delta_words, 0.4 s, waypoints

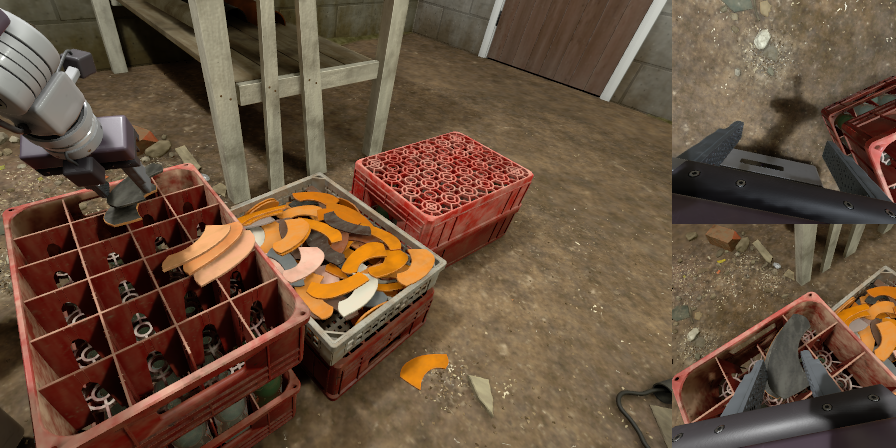R -294 345 465, -7 85 52, 97 -7 24, 48. L -599 374 436, 0 100 0, 100 0 -4, 110. Camera 705, 5 65 76, 100 -8 0

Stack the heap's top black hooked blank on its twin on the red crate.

R left 12 down 22 near 2 tipnear 2 ccw 2 tipleft 3 close 3 L tipaway 0
